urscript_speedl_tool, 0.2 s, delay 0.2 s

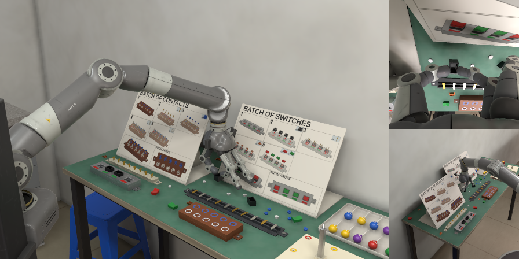R 81 707 1435, 2 100 -2, 73 -3 -68, 14, tips 0 -21 158, 30 117 163, 0 16 160, -30 111 167. Base. Camera 760, 0 35 94, 100 1 0

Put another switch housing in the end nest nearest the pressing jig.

speedl(in_tool([-0.152, -0.195, -0.063, -0.02, 0.03, -0.95]), a=5)
rq_move(255)
set_thumb([0.000, 0.000, 0.000])
set_index([0.000, 0.000, 0.000])
set_middle([0.000, 0.000, 0.000])
set_ring([0.000, 0.000, 0.000])
set_base([0.000, 0.000, 0.00])
